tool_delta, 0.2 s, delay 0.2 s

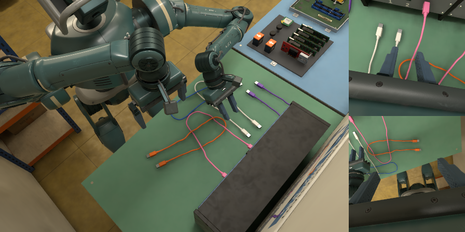R -80 577 343, 0 100 0, -79 0 -61, 110. L 121 851 479, 38 82 -43, -75 0 -66, 34. Base. Camera 1807, -8 87 49, 100 9 0

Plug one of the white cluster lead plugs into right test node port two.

R500500500 L489477523500499501500 B500500500
